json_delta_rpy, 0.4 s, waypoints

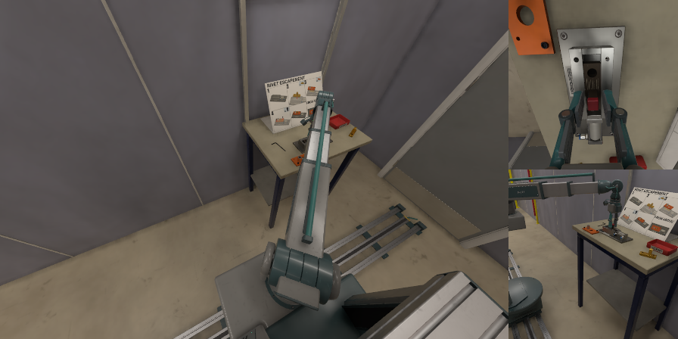R 594 -510 914, 0 0 -100, 100 1 0, 27. Base. Camera 24 137 1558, 58 -27 -77, -43 -90 0

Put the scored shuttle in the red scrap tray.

{"arm": {"position": {"x": 0.0, "y": 0.0, "z": 0.3}, "rotation": {"roll": 0.3, "pitch": -0.4, "yaw": -0.1}, "grip": 0.09}, "base": {"forward": 0.1, "left": 0.1, "turn_left": 0.0}}
